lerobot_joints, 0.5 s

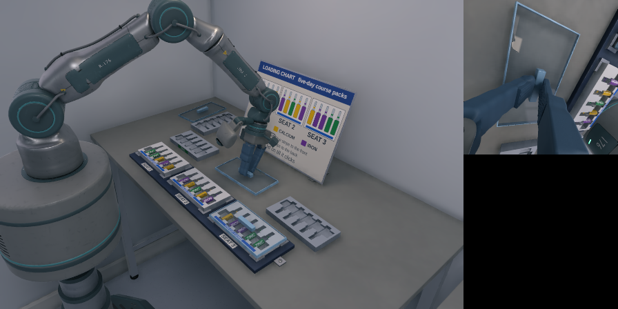R joints 27 56 84 -8 58 -107, 515 -283 28, -32 3 -95, -94 8 33, 12. Torso joints 252. Base. Camera -257 -972 718, 61 60 -52, 69 -72 -1
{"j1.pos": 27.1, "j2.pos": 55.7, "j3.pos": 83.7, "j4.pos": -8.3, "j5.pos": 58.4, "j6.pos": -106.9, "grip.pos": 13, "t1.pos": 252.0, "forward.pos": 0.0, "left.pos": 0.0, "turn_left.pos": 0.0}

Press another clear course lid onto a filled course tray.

{"j1.pos": 30.0, "j2.pos": 39.3, "j3.pos": 106.9, "j4.pos": -9.4, "j5.pos": 51.7, "j6.pos": -106.0, "grip.pos": 9, "t1.pos": 252.0, "forward.pos": 0.0, "left.pos": 0.0, "turn_left.pos": 0.0}
